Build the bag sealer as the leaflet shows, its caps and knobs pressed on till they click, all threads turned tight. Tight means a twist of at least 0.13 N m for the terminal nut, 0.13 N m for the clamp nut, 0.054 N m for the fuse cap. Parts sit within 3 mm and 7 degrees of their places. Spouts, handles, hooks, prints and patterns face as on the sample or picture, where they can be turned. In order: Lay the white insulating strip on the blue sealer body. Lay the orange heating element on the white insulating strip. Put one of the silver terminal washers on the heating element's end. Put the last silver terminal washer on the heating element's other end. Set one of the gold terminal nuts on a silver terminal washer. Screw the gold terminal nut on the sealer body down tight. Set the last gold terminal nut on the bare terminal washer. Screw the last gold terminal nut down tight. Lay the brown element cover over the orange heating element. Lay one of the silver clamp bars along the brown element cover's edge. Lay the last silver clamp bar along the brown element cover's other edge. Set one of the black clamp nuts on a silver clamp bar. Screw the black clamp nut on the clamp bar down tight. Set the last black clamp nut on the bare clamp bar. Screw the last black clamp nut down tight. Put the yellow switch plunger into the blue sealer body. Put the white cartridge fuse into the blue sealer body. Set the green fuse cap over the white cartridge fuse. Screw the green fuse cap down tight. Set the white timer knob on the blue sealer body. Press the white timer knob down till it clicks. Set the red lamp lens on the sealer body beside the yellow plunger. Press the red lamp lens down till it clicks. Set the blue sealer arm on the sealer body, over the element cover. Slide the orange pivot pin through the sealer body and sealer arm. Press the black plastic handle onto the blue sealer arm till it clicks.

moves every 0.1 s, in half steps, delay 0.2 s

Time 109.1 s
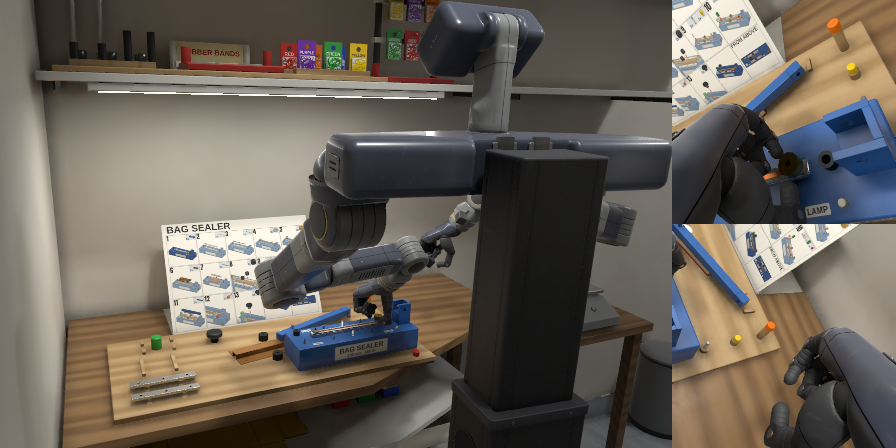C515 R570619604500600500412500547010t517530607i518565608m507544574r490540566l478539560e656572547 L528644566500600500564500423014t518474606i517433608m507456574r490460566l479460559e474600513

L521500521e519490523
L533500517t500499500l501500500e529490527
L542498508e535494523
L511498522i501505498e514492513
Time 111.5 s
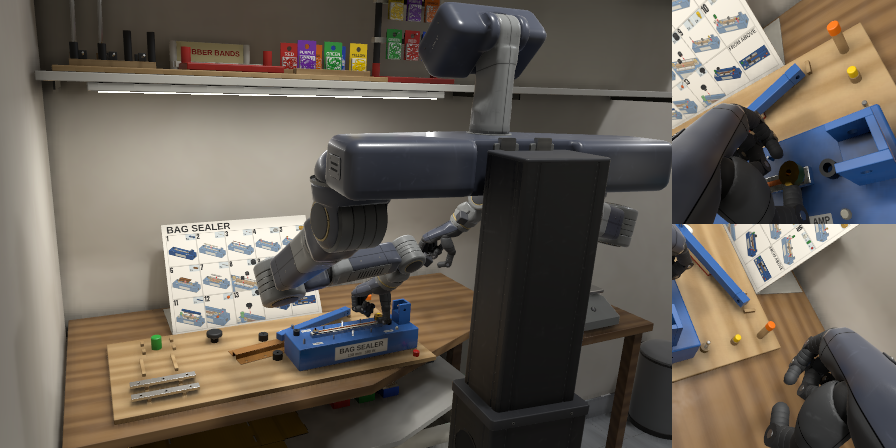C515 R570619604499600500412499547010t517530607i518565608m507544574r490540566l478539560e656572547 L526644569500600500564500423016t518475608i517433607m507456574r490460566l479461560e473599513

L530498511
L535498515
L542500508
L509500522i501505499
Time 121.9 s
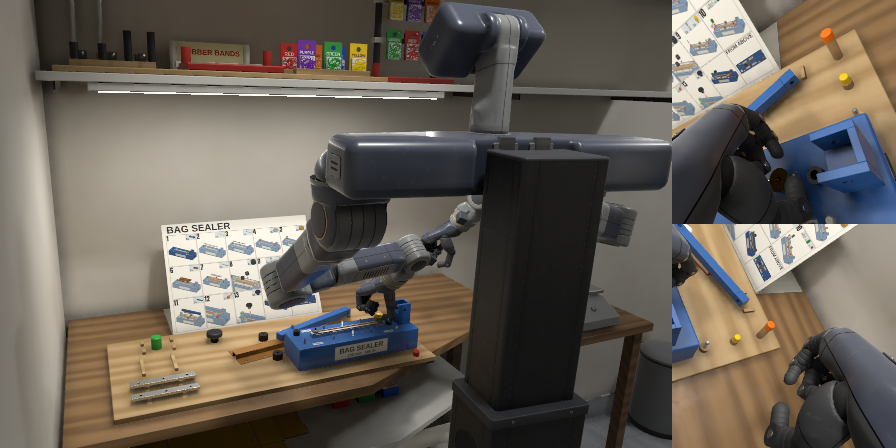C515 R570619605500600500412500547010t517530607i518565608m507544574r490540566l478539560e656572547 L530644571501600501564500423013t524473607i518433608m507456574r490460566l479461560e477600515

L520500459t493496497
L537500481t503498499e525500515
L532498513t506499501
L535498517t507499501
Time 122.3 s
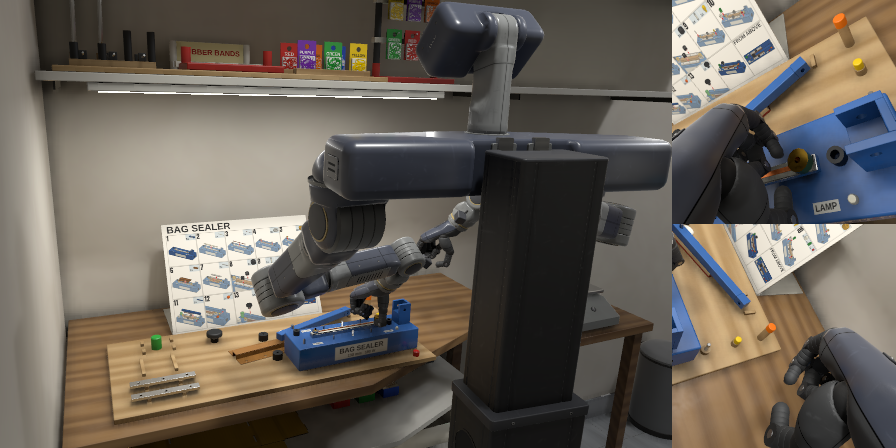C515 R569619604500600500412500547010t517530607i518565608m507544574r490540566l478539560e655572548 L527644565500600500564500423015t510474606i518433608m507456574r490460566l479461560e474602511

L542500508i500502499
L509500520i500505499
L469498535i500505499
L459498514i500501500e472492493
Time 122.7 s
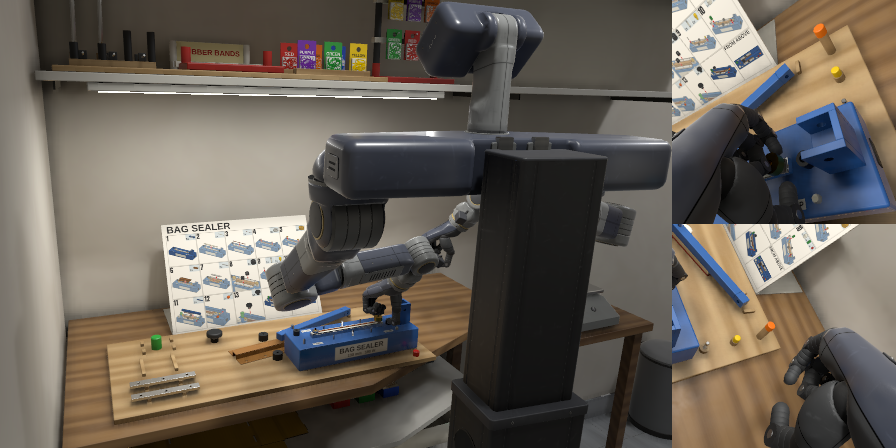C515 R570619605500600500412500547010t517530607i518565608m507544574r490540566l478539560e656572547 L535644568500600500564500423015t517473607i517430609m507456574r490460566l479461560e481601516

L469500483
L463500479
L453500484t494499499
L471498481t494496498
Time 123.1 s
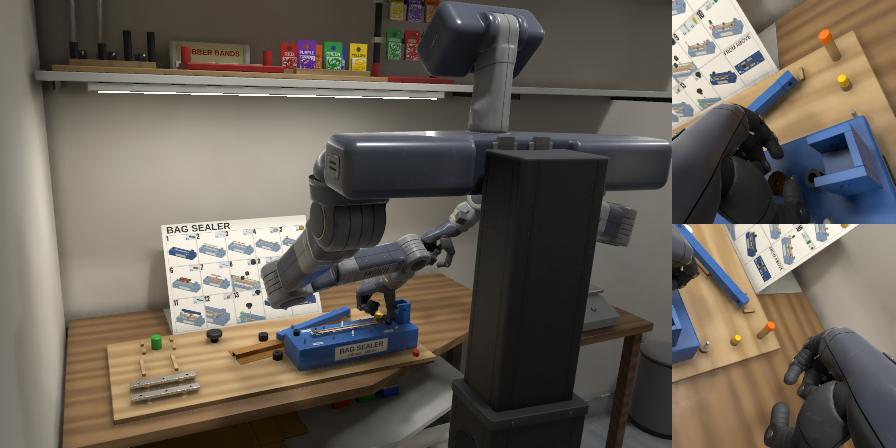C515 R570619604500600500412500547010t517530607i518565608m507544574r490540566l478539560e656571547 L530644571501600500564500423015t522474607i517434608m507456574r490460566l479461560e477600515

L501498478t495495497
L526502491t499498499
L534500509t501500500e527492525
L522500509
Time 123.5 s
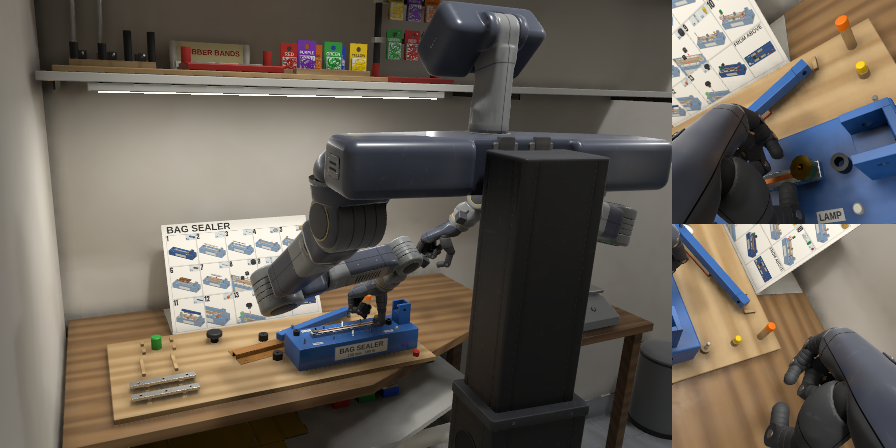C515 R569619604500600500412500547010t517530607i518565608m507544574r490540566l478539560e656572547 L526644567500600500564500423013t516473606i517433608m507456574r490460566l479461560e473602510

L506498502
L498498498
hold
hold
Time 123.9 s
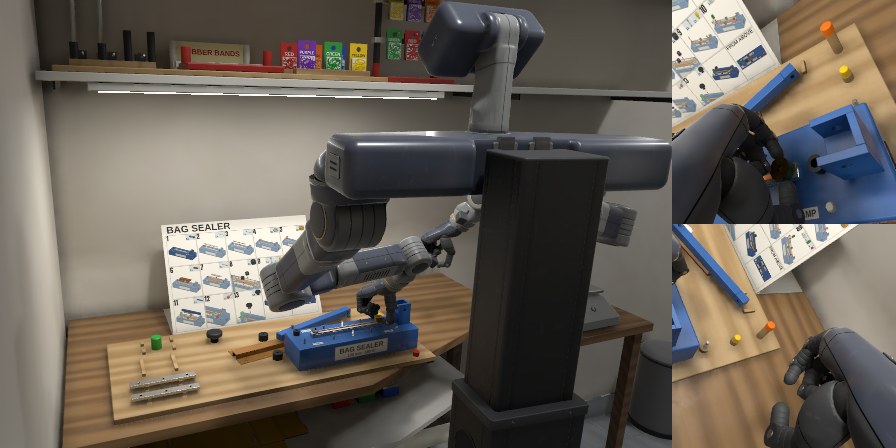C515 R570619605500600500412500547010t517530607i518565608m507544574r490540566l478539560e656572547 L531644569500600500564500423013t517473606i517433608m507456574r490460566l479461560e477601514

hold
Lt501495500i501505500
hold
Li501505500
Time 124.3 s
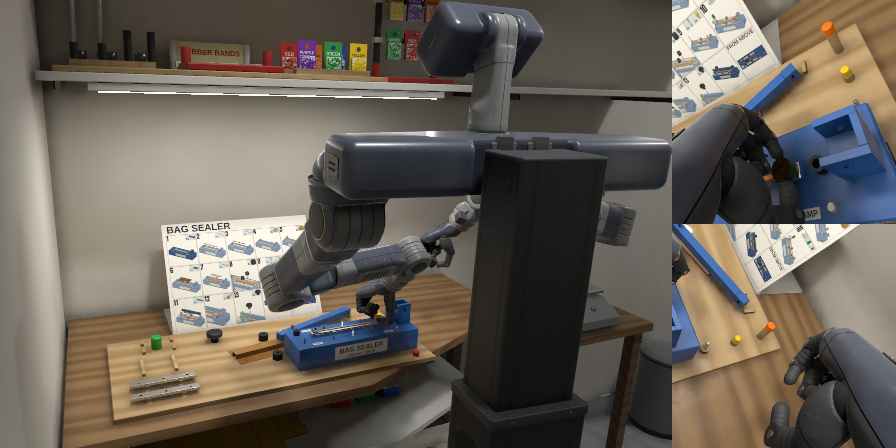C515 R570619604500600500412500547010t517530607i518565608m507544574r490540566l478539560e656572547 L530644569500600500564500423013t517473606i517433608m507456574r490460566l479461560e477601514

Lt500499499i500503498
Lt500493496i501509495m500500498r500500498l500499498
Lt501486493i502514492m500500497r500500497l500500497
L498500498500504500500t502484493i503515492m500500497l501500497
L498498496500514500500t502483493i503516492m500500497r500500497l501500497
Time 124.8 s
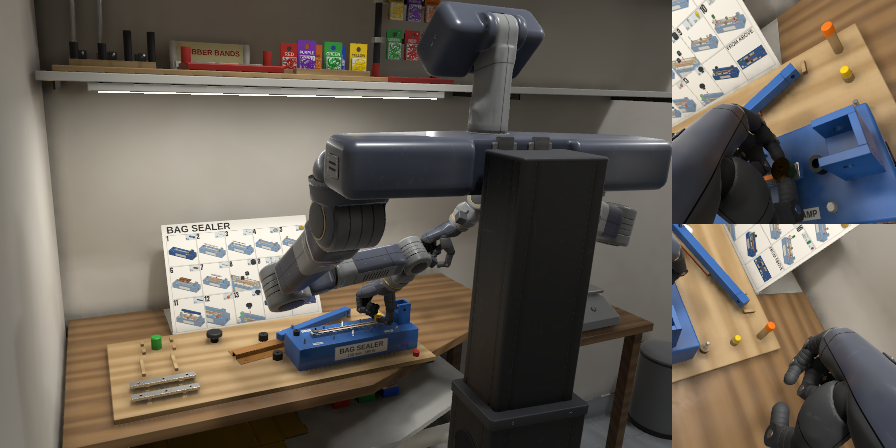C515 R570619604500600500412500547010t517530607i518565608m507544574r490540566l478539560e656572547 L530644569500600500564500423008t517470606i518438607m507456573r490460565l479461559e477601514

L496498498500524500500m500500497r500500497
L496500498500532500500t501484492m500500497l500500498
L498500498500536500500i503516491m500500497r500500497l500500498
L498498498500536500500e464486489
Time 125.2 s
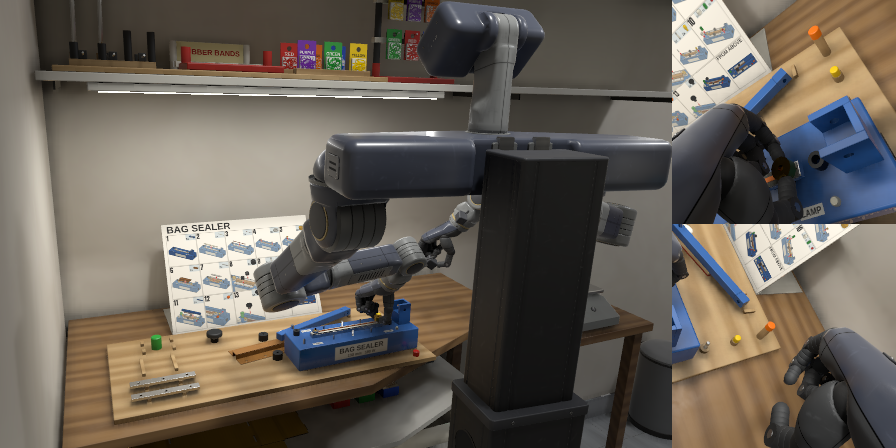C515 R570619604500600500412500547010t517530607i518565608m507544574r490540566l478539560e656572547 L530644568500600500553500415006t517468606i518439607m507456569r490460561l479461555e474600512

L498498500500536500500m500500497r500499497l500499498
L498498500500538500500
L498498500502538498500t502485492m500500497l500499498e465482485
L498498500500536498500
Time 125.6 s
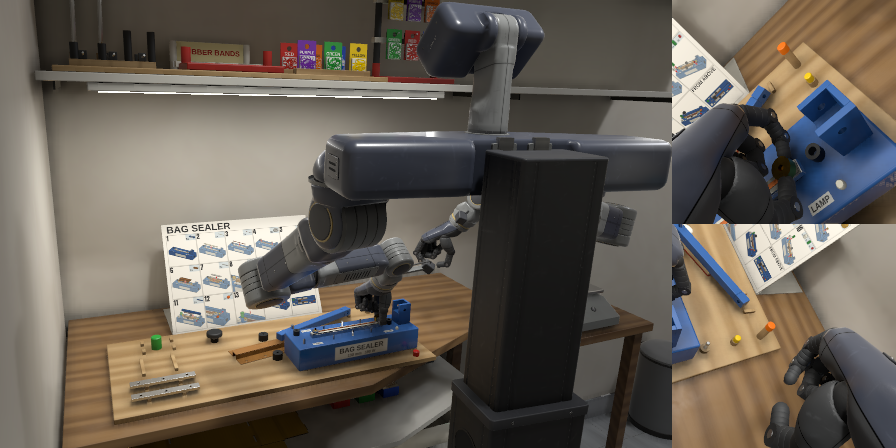C515 R570619604500600500412500547010t517530607i518565608m507544574r490540566l478539560e656572547 L530644569499600499527500404005t518468606i525440607m507456566r490460558l479460553e467598510

L500498500500536500500m500499498r499499499l500499499
L500498500500538500500
L500498500500538500500e470474491
L494498502502536500500t503485492i496513492r500498499
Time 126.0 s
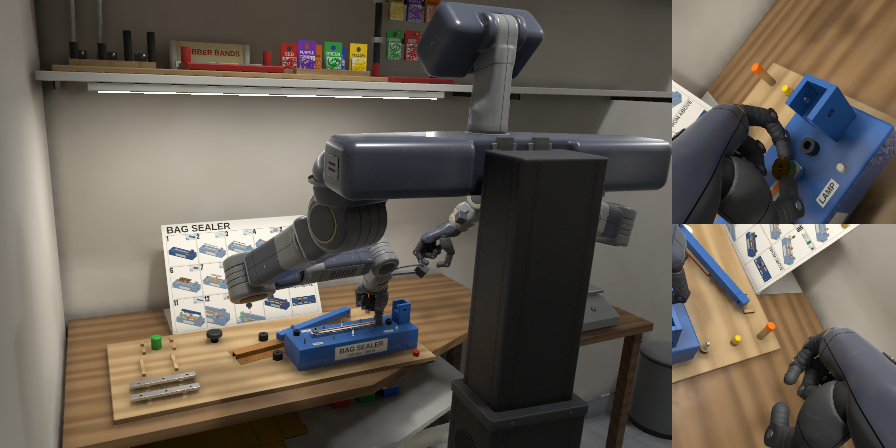C515 R570619604500600500412500547010t517530607i518565608m507544574r490540566l478539560e656572547 L530644569500600500499500400004t518467606i525441607m507456563r490459557l478459551e460594507

L492498502500532498500
L494498502500526498500
L494498502500516500500
L494498502500506500500
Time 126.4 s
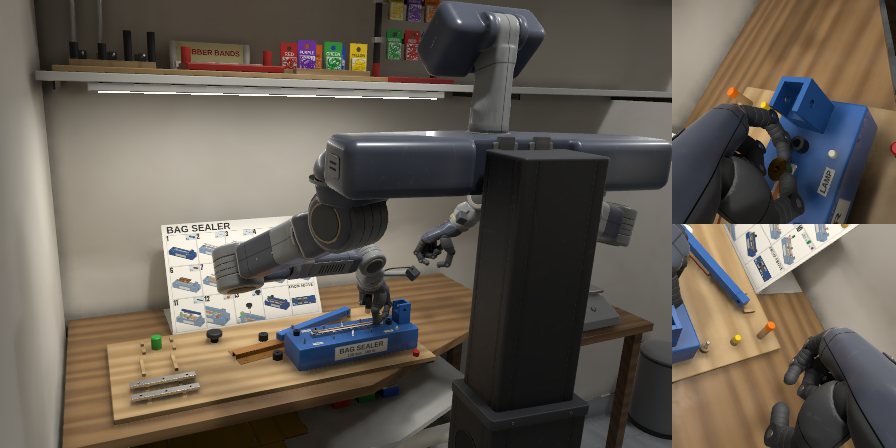C515 R570619604500600500412500547010t517530607i518565608m507544574r490540566l478539560e656572547 L531644569500600500472500404003t520466606i525442607m507455563r490457556l478459551e454589505

hold
L494498502500500500500
hold
hold
L498500498500500500500
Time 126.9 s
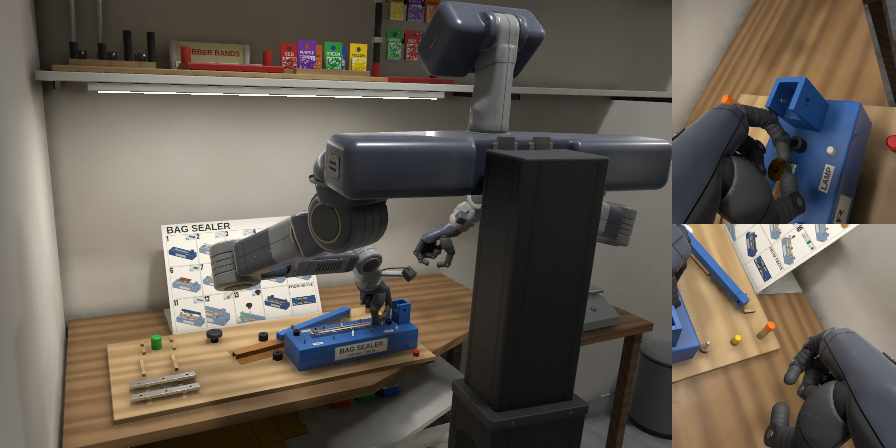C515 R570619604500600500412500547010t517530607i518565608m507544574r490540566l478539560e656572547 L531644569500600500467500406003t521466606i525442607m507455563r490457556l478459551e453588505

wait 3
L498498498500500500500
Lt502487493i497513492
hold
hold
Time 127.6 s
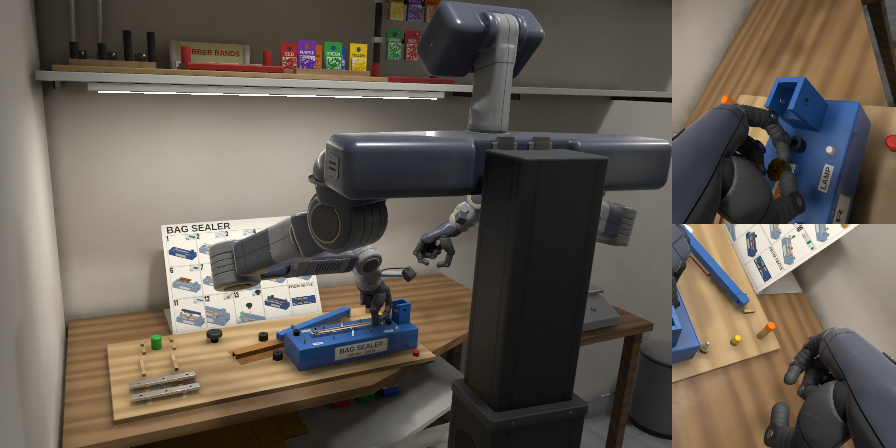C515 R570619604500600500412500547010t517530607i518565608m507544574r490540566l478539560e656572547 L531644569500600500466500406003t521466605i524442607m507455563r490457556l478459551e453588504

Lt497488494i503515491
Li503514492
Li503514492
L488498498t496491495i503515491
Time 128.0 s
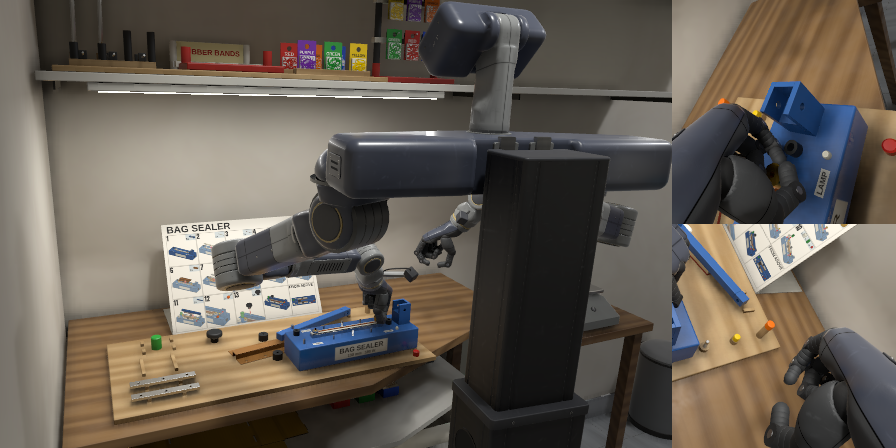C515 R570619605499600500412499547010t517530607i518565608m507544574r490540566l478539560e656572547 L532645569500600500466500406000t524458602i519444606m507455563r490457556l478459551e453588505

L484498501t499496498i502508496
L480496505500496500500t502501500i500498500
Lt501502500i499497500
Lt501504500i499496500
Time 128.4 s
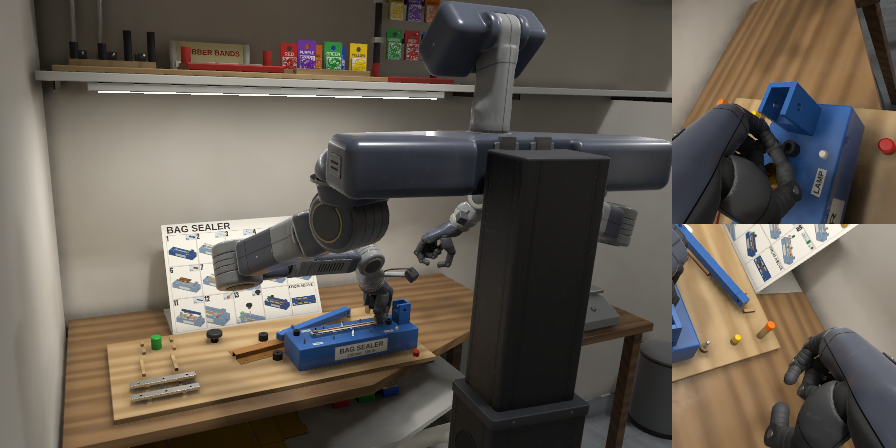C515 R570619604500600500412499547010t517530607i518565608m507544574r490540566l478539560e656571547 L533645568500600500465500406000t522457603i520446607m507455563r490457556l478459551e454588505

L482498505500496502500t500505500i499496499
Lt498510502i499493499m500501503r500501502l500501502
Lt494513504i498493499m500501507r500500504l501503503
Lt491514504i498493500m500502507r500501505l501502505
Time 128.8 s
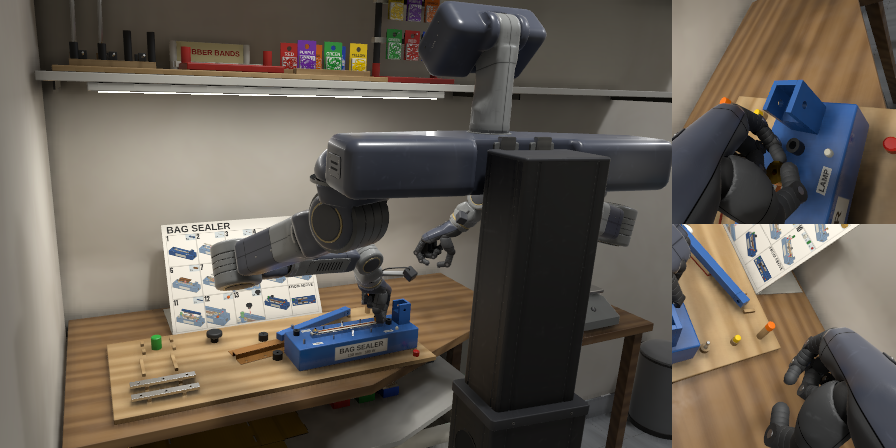C515 R570619604500600500412500547010t517530607i518565608m507544574r490540566l478539560e656571547 L531644569500600500466500406000t526461603i519439608m507455563r490457556l478459551e453587505

L496498500t492511503i499497501m500500506r500503505l500501503
Lt496502500i500500501m499500505r500503504l500500502
Lt499497499r500502503l500500502
Lr500500502l501501502
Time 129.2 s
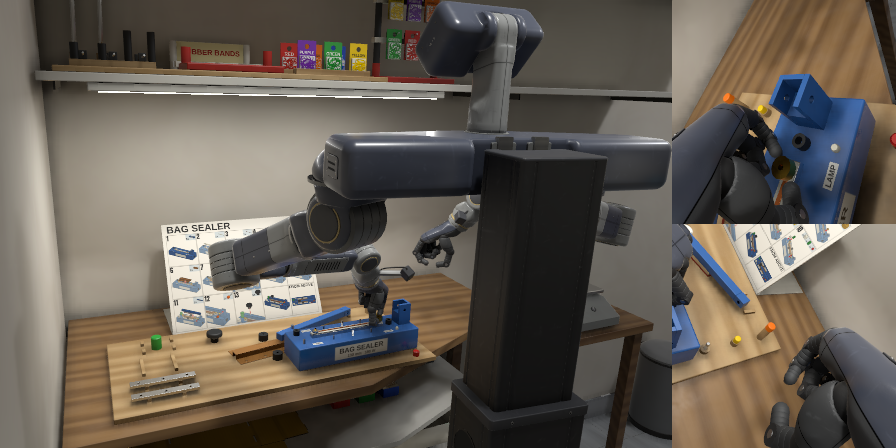C515 R569619604500600500412500547010t517530607i518565608m507544574r490540566l478539560e656572547 L530644569500600500467500406017t518476607i517431607m507457570r490458561l479461556e453587505

Li500501500m500500501r500500502l501500502
Ll501500502
Lr500500502
hold
hold
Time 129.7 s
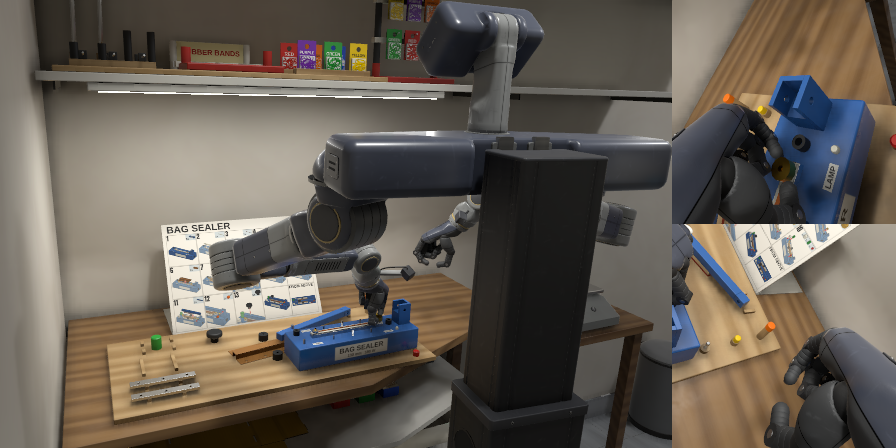C515 R570619604500600500412500547010t517530607i518565608m507544574r490540566l478539560e656572547 L530644569500600500467500406014t517473606i517433608m506457574r490460565l479461559e453587505

L500480498
L494464498
L472466495
L450474494
L444484494e465476467
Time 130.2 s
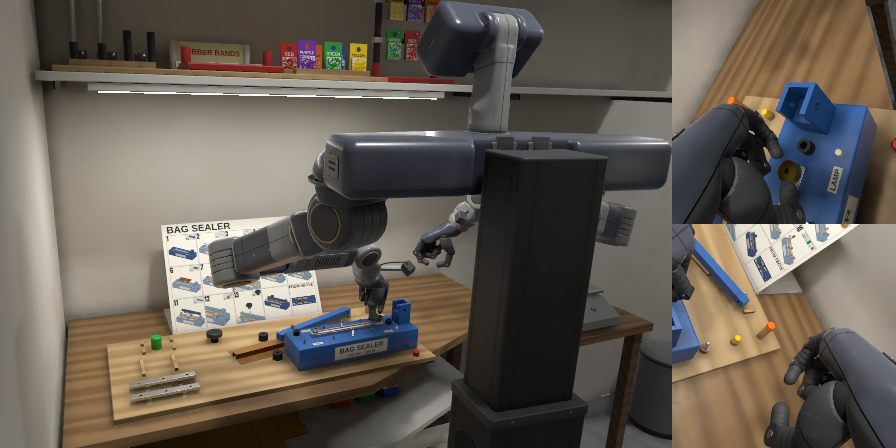C515 R570619604500600500412500547010t517530607i518565608m507544574r490540566l478539560e656572547 L530640569500600500467500406014t517473606i517433608m506457574r490460566l479461559e452586505

L450492494e471480471
L470498495e485492481
Le496496496
hold
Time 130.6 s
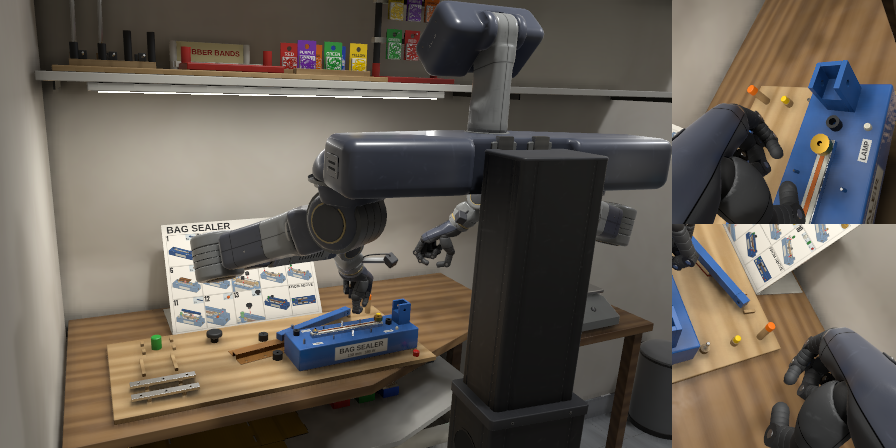C515 R570619604500600500412500547010t517530607i518565608m507544574r490540566l478539560e656572547 L519637568500600500467500406014t517473606i517433608m506457574r490460566l479461559e445581498

hold
hold
Lt501503504i499496506
Lt501512514i498485515
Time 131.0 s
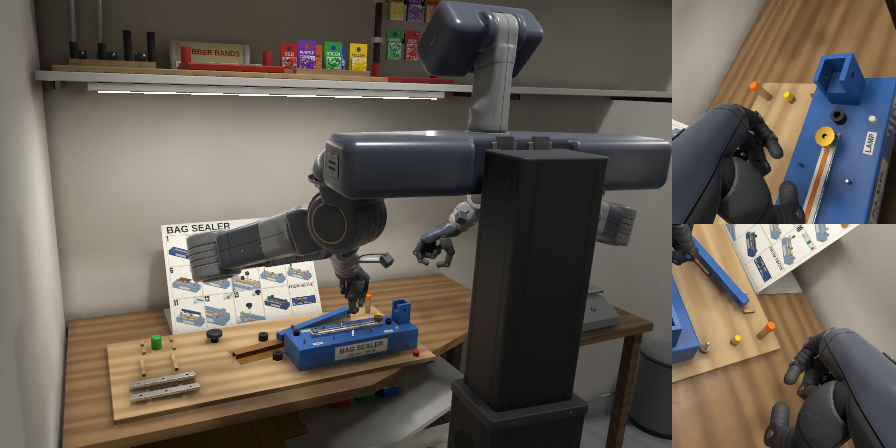C515 R570619604500600500412500547010t517530607i518565608m507544574r490540566l478539560e656571547 L518637568500600500467500406014t517473606i517433608m506457574r490460566l479461559e445581497

Lt501526517i498471516
Lt499533512i499468509
Lt499527504
Lt497514499i500490498
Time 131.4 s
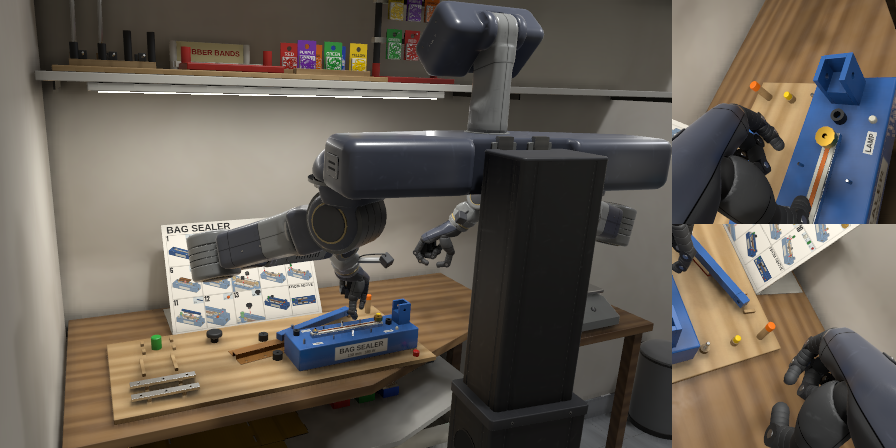C515 R570619604500600500412500547010t517530607i518565608m507544574r490540566l478539560e656571547 L518637568500600500467500406043t518491622i515410625m506457574r490460566l479461559e445581498

Lt498505499
Li500499500
Lt499496501i500504501
L484498495500508500500t500488501i500517502
L460496495500520500500t500487501i500517502
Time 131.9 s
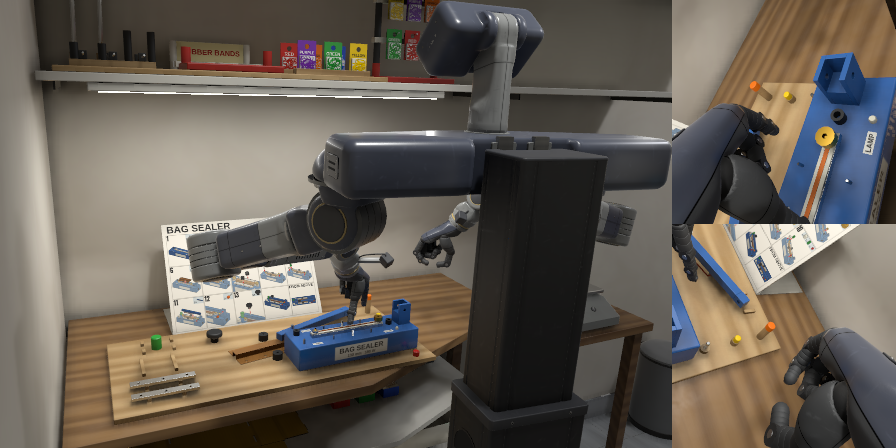C515 R570619604500600500412500547010t517530607i518565608m507544574r490540566l478539560e656571547 L518637568500600500467500406072t515512623i515394623m506457574r490460566l479461559e445581498

L442496494502528502500t500488500i500513500
L432496493502532502500t500489500i500511500
L430500491500534502500t500488500i500511500
L430502493502534502500t500487500i500512500
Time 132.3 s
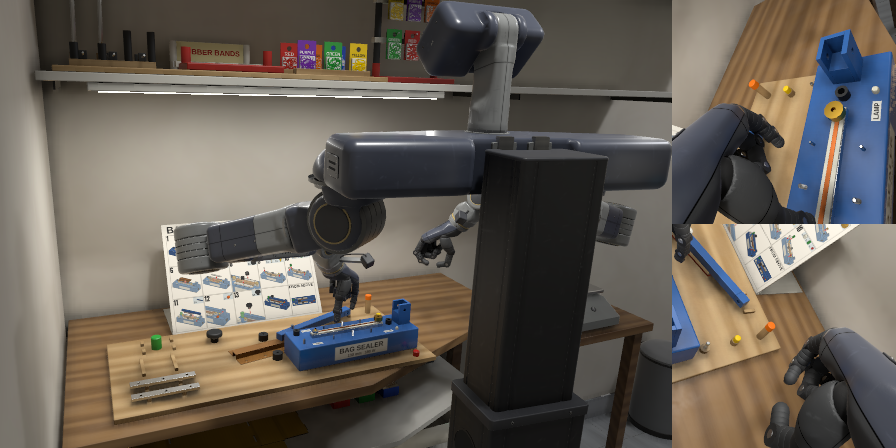C515 R570619604500600500412500547010t517530607i518565608m507544574r490540566l478539560e656571547 L508636567498600500452500412047t515497625i515413625m506457574r490460566l479461559e440576492

L430506493502536500500t500489500i500512500
L432510493502536500500t500491500i500505500
L438520492502536500500t500492500i500505500
L442530492502536502500t500497499i501507499r500500499e506532488
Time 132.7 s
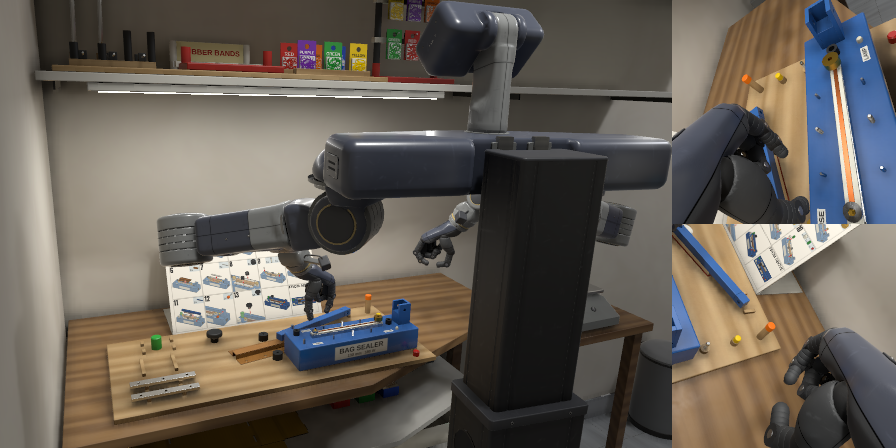C515 R570619604500600500412500547010t517530607i518565608m507544574r490540566l478539560e656571547 L492637567498600502431500428026t515483625i515427626m506457574r490460566l479461559e435569484

L460542495502534502500t500501500i500501500r500499500e510530504
L482548497502532502500t500496499i500504499
L494544498502524502500t501485497i501513497m500500498r500499498l500499498
L500532498502518502500t500499500i499500500m500500501r499500500l500499500
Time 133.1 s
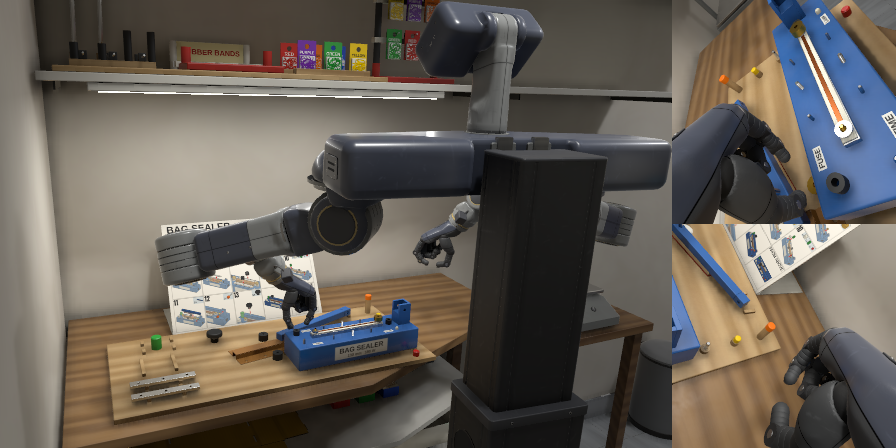C515 R569619604500600500412500547010t517530607i518565608m507544574r490540566l478539560e656572547 L481645566498600504415500448020t515479624i515431625m506457574r490460566l479461559e436576480

L502518496t500502501r500501500l500500501
L500506496500504500500i499492502
hold
Li500499500
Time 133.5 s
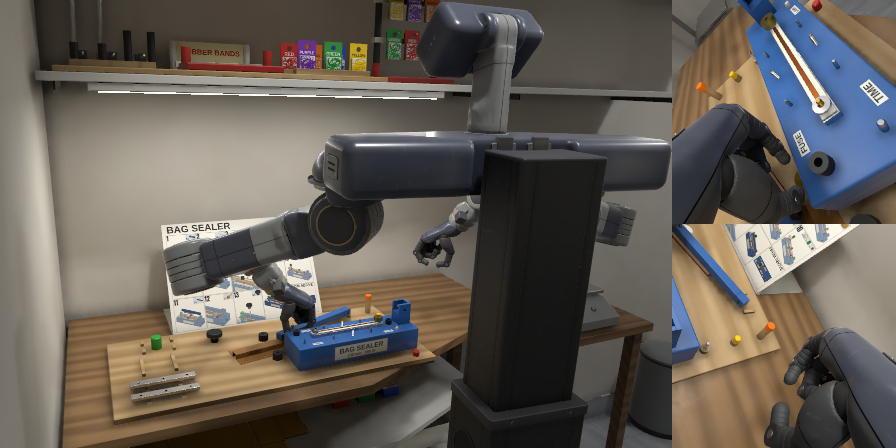C515 R570619604500600500412500547010t517530607i518565608m507544574r490540566l478539560e656572547 L481652565498600505409500458015t515475624i515433625m506457575r490460566l479461559e439581483

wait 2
L502510500
L502524500500498502500
L502526498
L502520498e506506506
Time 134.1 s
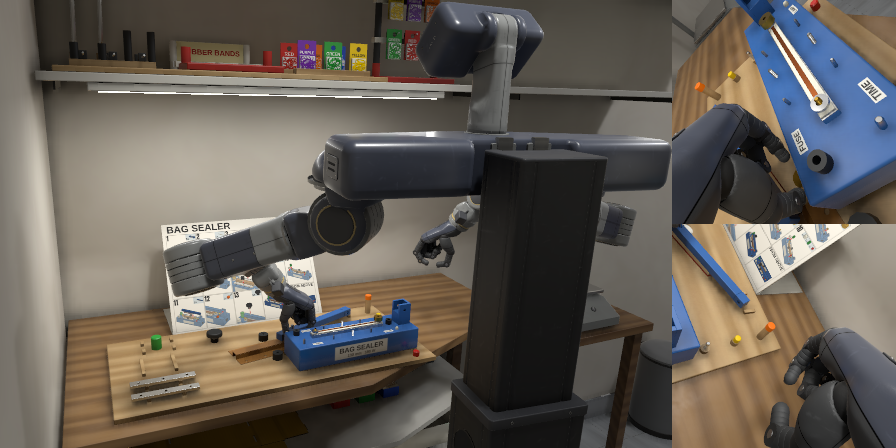C515 R570619604500600500412500547010t517530607i518565608m507544574r490540566l478539560e656572547 L481653566498600505409500458017t515476624i515431625m506457575r490460566l479461560e439582483

L502510498e504502506
L500502498e502500502
Le502502502
hold
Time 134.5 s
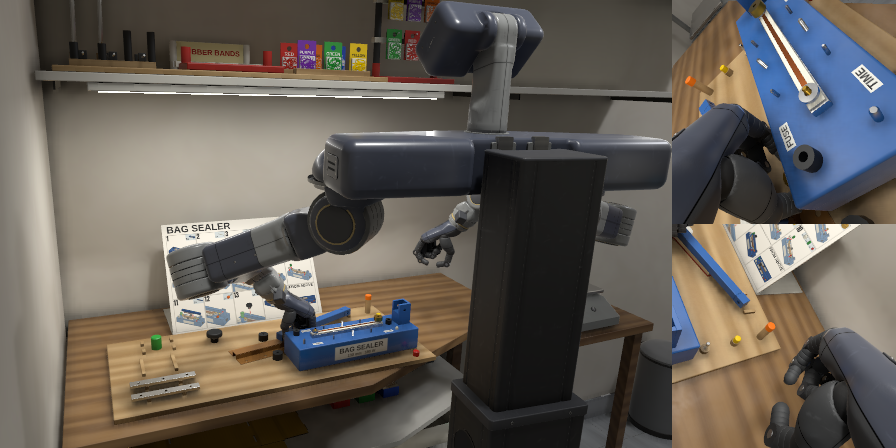C515 R570619604500600500412500547010t517530607i518565608m507544574r490540566l478539560e656571547 L481657566497600505409499458017t515476624i515431625m506457575r490460566l479461560e440584484

Lt500495500i500504500
hold
Lt500494500i500505500
Lt500494500i500505500
Lt500495500i500505500
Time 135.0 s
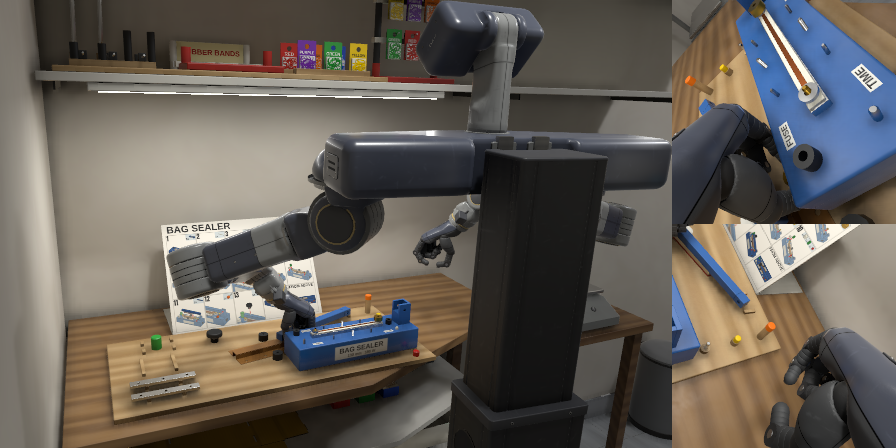C515 R570619604500600500412500547010t517530607i518565608m507544574r490540566l478539560e656571547 L481657566497600504410499457013t515473625i515434625m506457575r490460566l479461560e440584484

Lt500501500i500503500
Lt500496499i500504499m500500499r500499500l500500499
Lt501491497i501508497m500500497r500499498l500500498
Lt502487496i502511496r500500497l501500497
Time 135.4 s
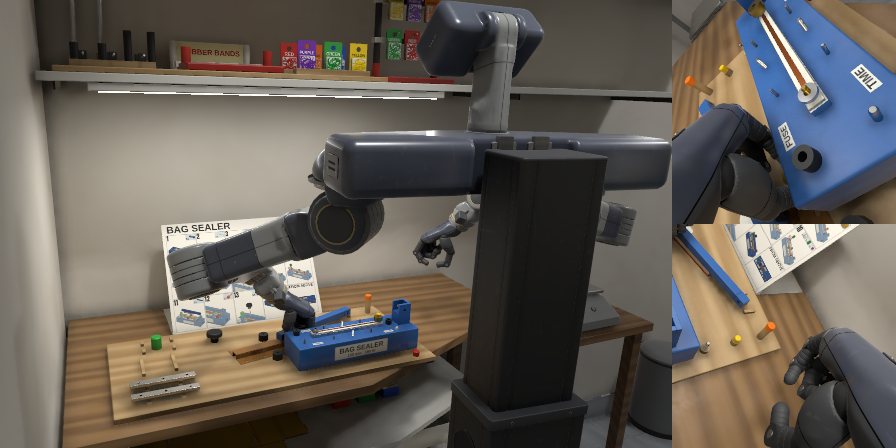C515 R570619604500600500412500547010t517530607i518565608m507544574r490540566l478539560e656571547 L482657566497600505409499458009t515471625i515437626m506457575r490460566l479461560e440584484

L500498498m500500497r500500497
L500494498t501488497m500500497r500500497l501499497
L500482498m500500497r500500497
L500470498m500500497r500500497l500500498
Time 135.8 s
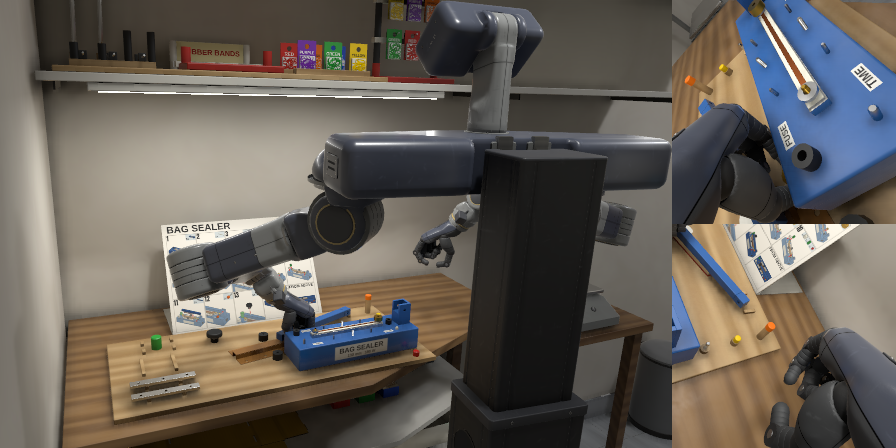C515 R570619604500600500412500547010t517530607i518565608m507544574r490540566l478539560e656571547 L481657566497600504409499457007t515469624i516438625m506457571r490460563l479461557e440584484

L502464498m500500497r500500497l500500498
L502462498
L500474498m500500497r500499497l500499498e494484502
Le498492504
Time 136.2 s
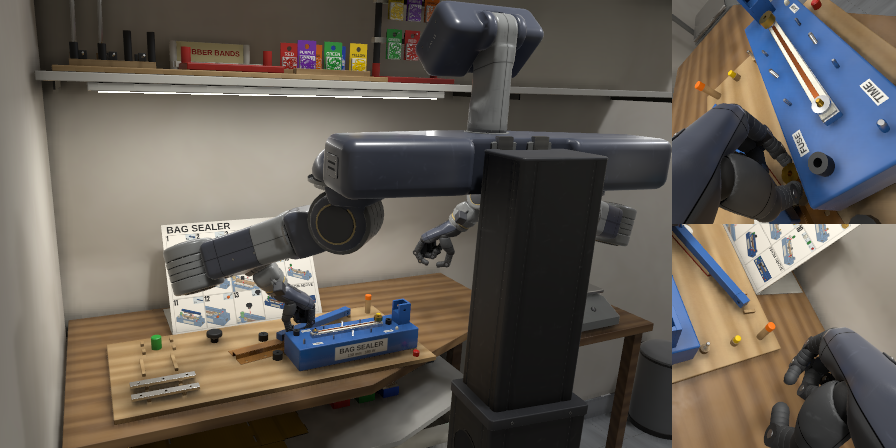C515 R570619604500600500412500547010t517530607i518565608m507544574r490540566l478539560e656571547 L481651566497600505410499457007t515468624i516438625m506456568r491460559l479460554e439581483

Lt502489497i501511497m500500497l500499498
Lm500499498r499499499
L502496498
L502476498
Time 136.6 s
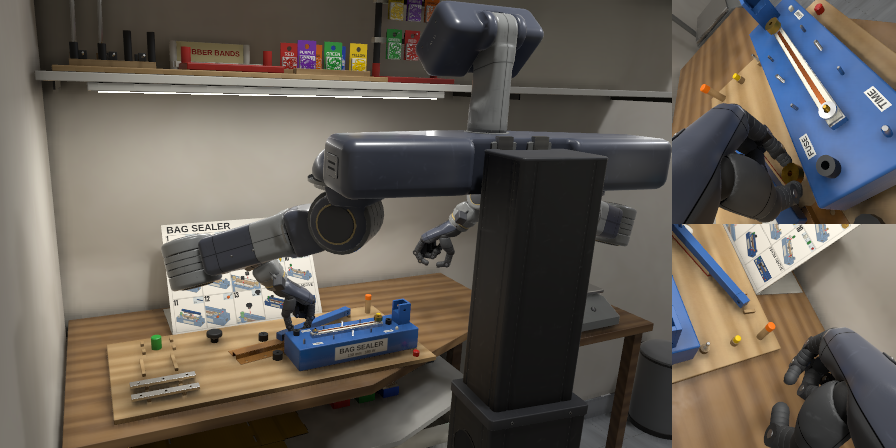C515 R570619604500600500412500547010t517530607i518565608m507544574r490540566l478539560e656571547 L481649566497600505410499457007t515468624i515438625m506456564r491459557l479459552e438579483

L500456496502496500500m500499499r500499499l500499499
L504452492502484500500e485470485
L509456486500472500500
L515464479498466500500
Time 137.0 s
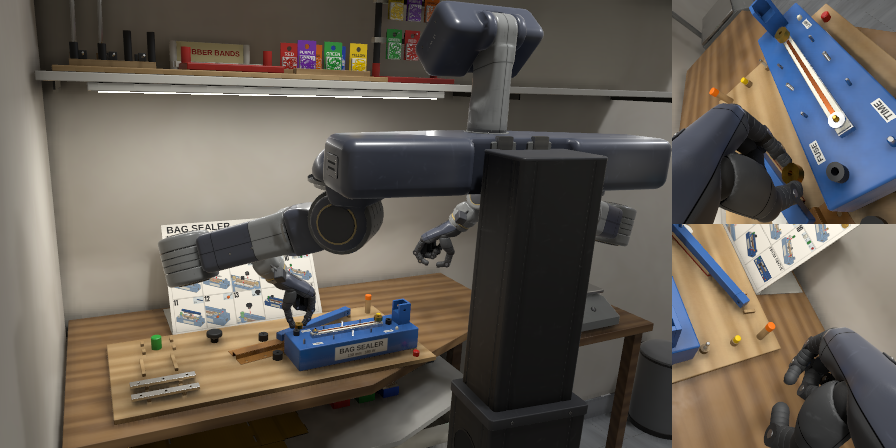C515 R570619604500600500412500547010t517530607i518565608m507544574r490540566l478539560e656571547 L481643565497600505411500455007t515469624i515438625m506455563r490458556l478459551e437577482

L521472473500466500500
L525480467500466500500
L527486463500466498500e489460478
L527492463500466498500e493468484
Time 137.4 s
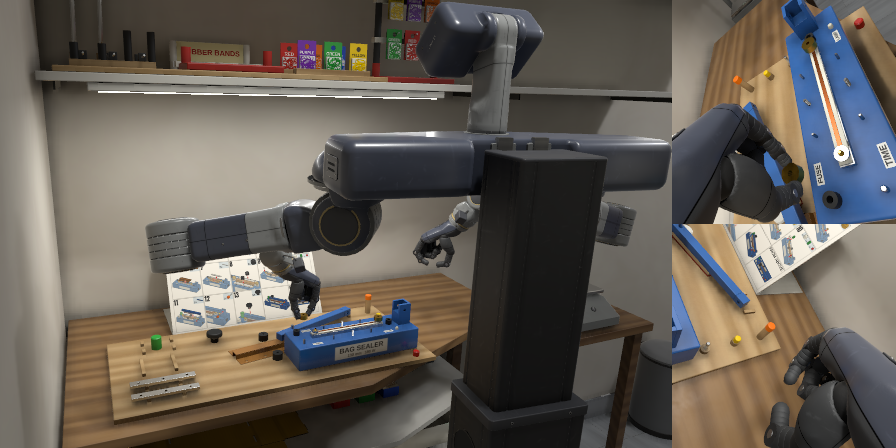C515 R569619604500600500412500547010t517530607i518565608m507544574r490540566l478539560e656572547 L485635561496600504425499434008t515469624i515438625m506455563r490458556l478458550e433570476

L527498465500466500500
L523504471500472500500
L515506481500480498500
L506504490500488498500
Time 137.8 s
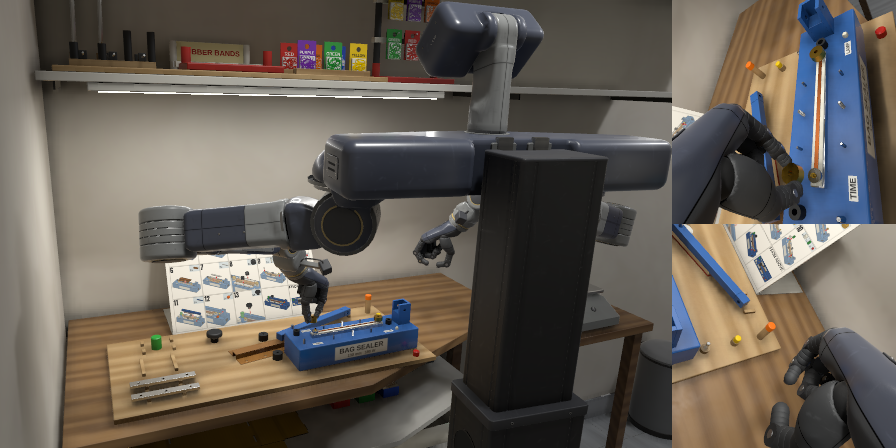C515 R570619604500600500412500547010t517530607i518565608m507544574r490540566l478539560e656572547 L491634553495600503444500417008t515469624i515438625m506455563r490458556l478458550e431564471

L502502496
hold
hold
L500502498
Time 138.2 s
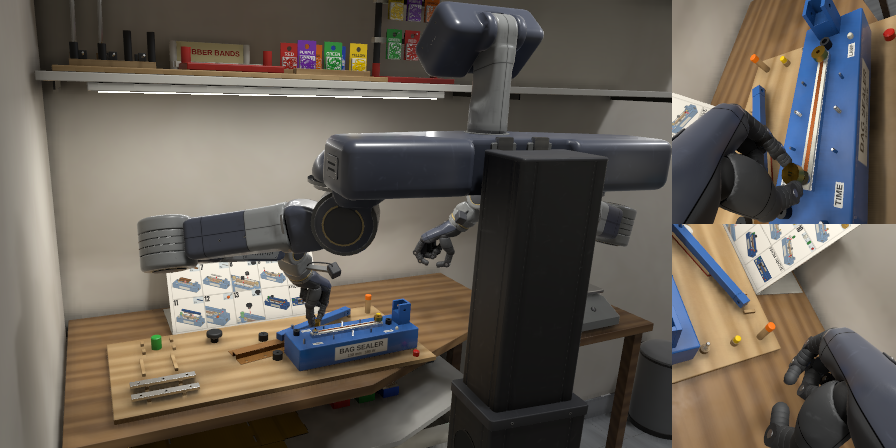C515 R569619604500600500412500547010t517530607i518565608m507544574r490540566l478539560e656572547 L492635551496600503450500413008t515469624i515438625m506455563r490458556l478458550e432567469

L500506498
L500506496
hold
hold
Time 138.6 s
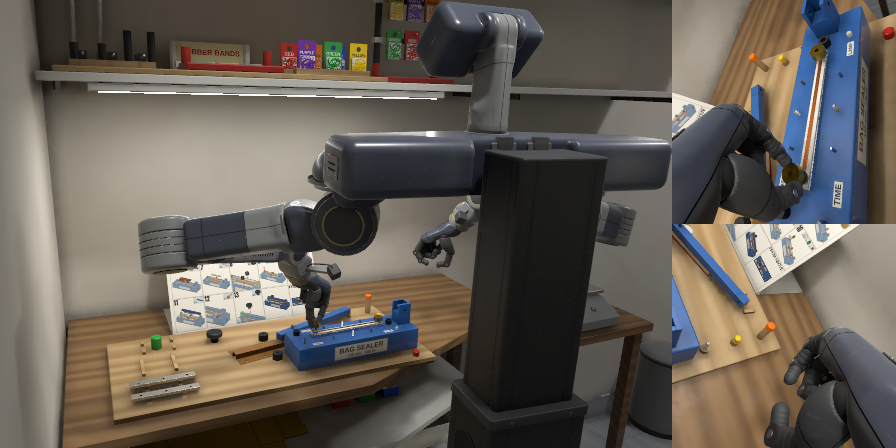C515 R570619604500600500412500547010t517530607i518565608m507544574r490540566l478539560e656572547 L492636551496600503450500413008t515469624i515438625m506455563r490458556l478458550e432568469

hold
L500506498
L500510500
L500508500
hold
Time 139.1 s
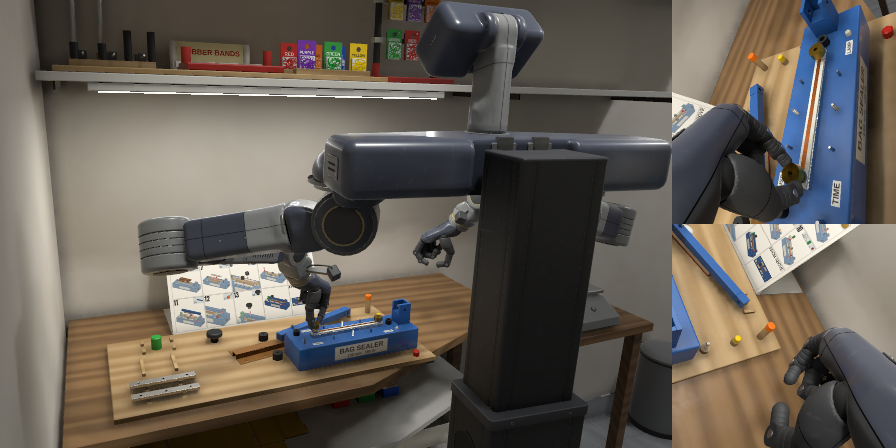C515 R570619604500600500412500547010t517530607i518565608m507544574r490540566l478539560e656572547 L492637551496600503450500413008t515469624i515438625m506455563r490458556l478458550e432568469

hold
Lt501491498i501508498r500499500
Lt500497499i500503499r500499500
Lt500501500i500499500r500501500
Lt500502500i500498500r500501500
Lt500503500i500497500
Li500497500
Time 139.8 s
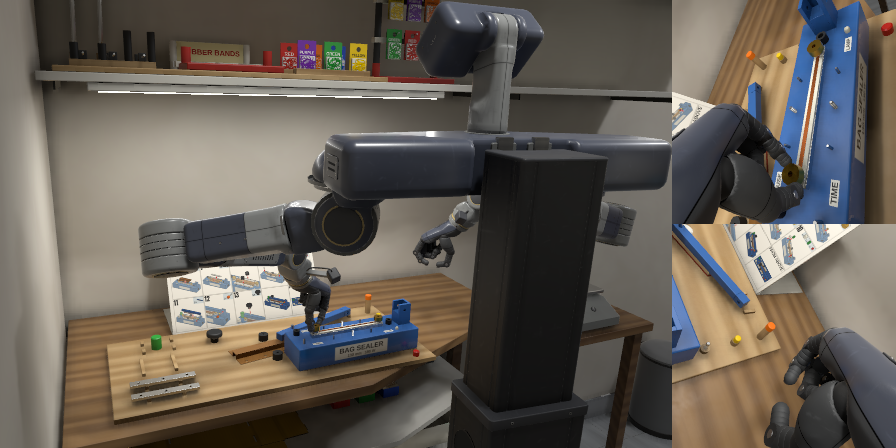C515 R570619604500600500412500547010t517530607i518565608m507544574r490540566l478539560e656572547 L492638551496600503450500413010t515471625i515437625m506455563r490458556l478458550e432569469

Li500498500
Lm500500503r500501502l500500503
Lm500501506r500501506l500501503
Lm500500505r500501505l501502506
Lm500501506l500501503
L500498498m500500504r500500502l501502503
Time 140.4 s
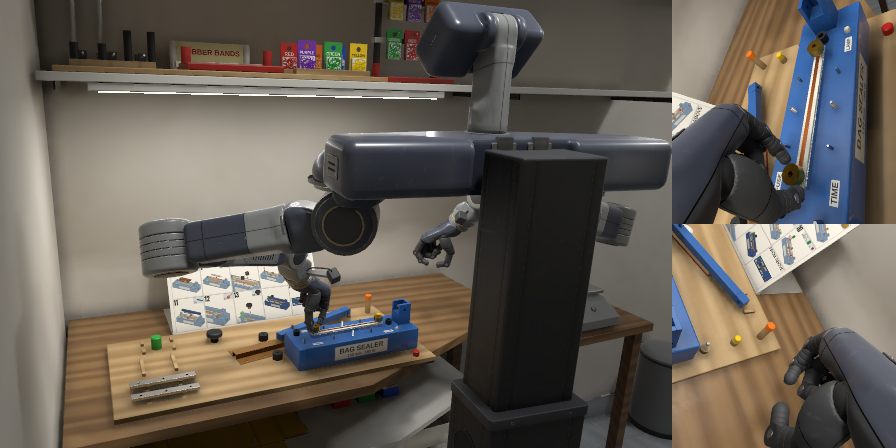C515 R570619604500600500412500547010t517530607i518565608m507544574r490540566l478539560e656572547 L492638551496600503450500413014t515473624i515434625m506455565r490459558l478459553e432569469

Lm500500502r500500502l501501503
Lm500500502l501501503
Lm500500502r500500502
L502498498r500500502l500500502
L502492498m500500502r500500502l500500501
